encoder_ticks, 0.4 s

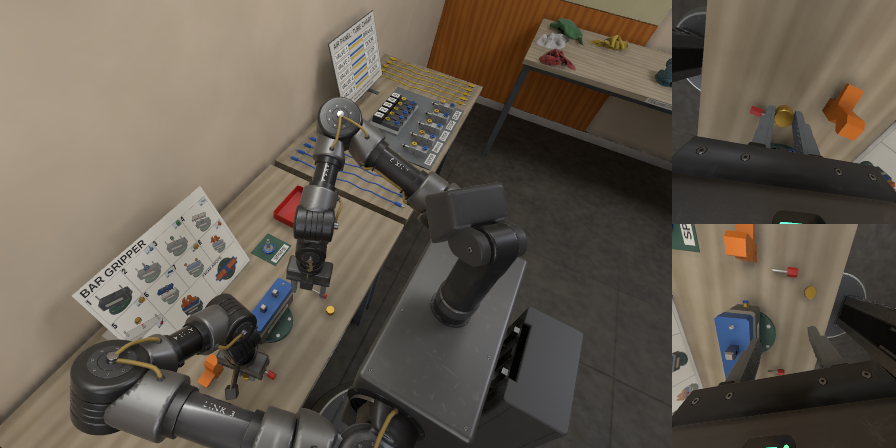R joints 109 7 -115 129 -61 1 -83, 369 -86 956, 0 0 -100, -93 -36 0, 65. L joints 98 20 -120 126 -63 -10 114, 390 161 880, 0 -1 -100, 98 20 0, 25. Torso joints 756. Base. Camera 103 384 1886, 26 -59 -76, -86 -50 9
3291,2133,741,3518,1351,2064,1103,65,3157,2276,681,3484,1331,1933,3340,25,756,0,0,2048

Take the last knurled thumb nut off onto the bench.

3287,2060,762,3290,1333,2167,1187,68,3092,2296,647,3464,1350,1863,3190,15,757,0,0,2048
